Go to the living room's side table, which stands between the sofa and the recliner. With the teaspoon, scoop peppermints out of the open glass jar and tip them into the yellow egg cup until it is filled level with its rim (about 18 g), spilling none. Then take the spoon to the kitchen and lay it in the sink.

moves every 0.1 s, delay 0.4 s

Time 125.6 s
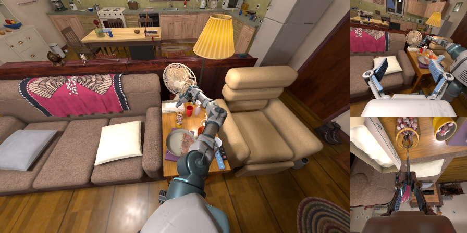C550 R500684435444583505491500400008e556629357 L376595216525507596596484476096e407651135 E428550

R502515499501500507500e495518498
R499511499500500500500
R498508499500501493500
R497505499499500486500
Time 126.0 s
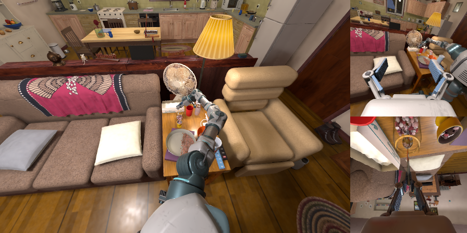C550 R502690434431572506491500400008e558635355 L376595216525507596596484476096e407651135 E428550

R496504498499500482500
R497503499499500481500
R498503499498500482500
R499502499498500483500
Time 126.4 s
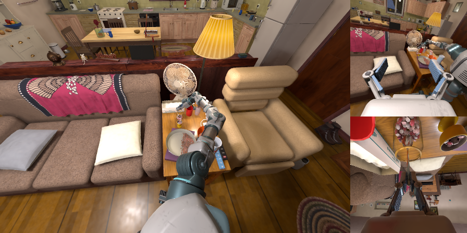C550 R501696435433574506491500400008e556638355 L376595216525507596596484476096e407651135 E428550

R500499498499500484500
R497494498499500486500
R493490499499500487500
R489490500499500486500
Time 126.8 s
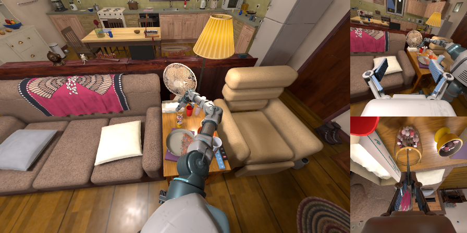C550 R500698435456590504491500400008e552630359 L376595216525507597596484476096e407651135 E428550

R487491500499500484500
R485493501499500482500
R484496500499500482500
R485498500499500483500
